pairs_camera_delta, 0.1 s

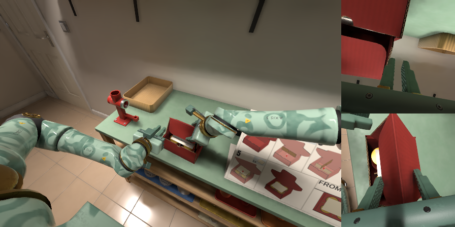R 89 77 562, -29 25 92, 41 -84 35, 58. L -42 68 583, 42 -37 83, -90 -29 33, 14. Base. Head 25 43. Camera 581, 0 -74 -68

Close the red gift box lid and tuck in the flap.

R: position x=+0 y=+2 z=+2 rotation rx=-0.5 ry=+0.0 rz=+0.0 grip=-1 | L: position x=+0 y=+0 z=+1 rotation rx=+0.0 ry=+0.0 rz=+0.0 | base forward=+0 left=+0 turn_left=+0.0
